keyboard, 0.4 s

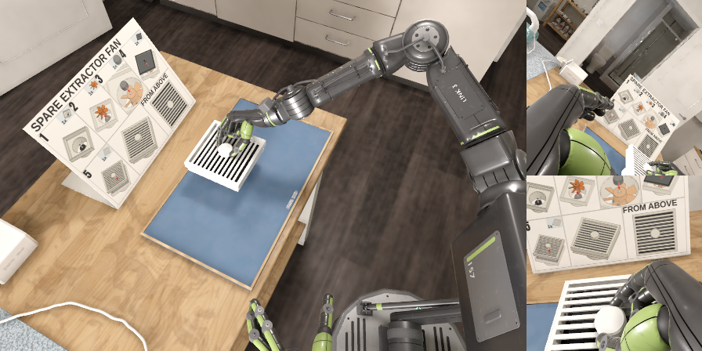R -97 813 598, -48 72 -50, -73 -1 68, 19, tips 14 25 124, 15 72 125, 7 45 63, -10 42 56, -22 41 51. L 43 626 156, -12 12 99, 99 6 11, 96, tips 15 12 123, 21 -106 124, 4 -106 125, -13 -107 122, -28 -104 102. Camera 926, 0 85 53, 100 0 0

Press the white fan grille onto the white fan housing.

R> f17 s2 x15 L> d2 r1
